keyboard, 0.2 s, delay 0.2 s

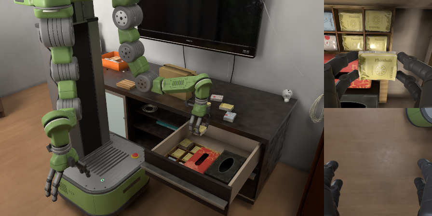R -337 726 778, 0 100 0, 59 0 80, 126, tips 18 -74 147, 18 74 147, -18 74 147, -18 -74 147. L 191 777 1228, 0 100 0, 59 0 81, 63, tips 18 39 147, 18 -40 147, -18 -40 147, -18 40 147. Base. Camera 1271, 0 47 88, 100 0 0

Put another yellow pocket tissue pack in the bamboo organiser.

L> a3 f24 w2 x3
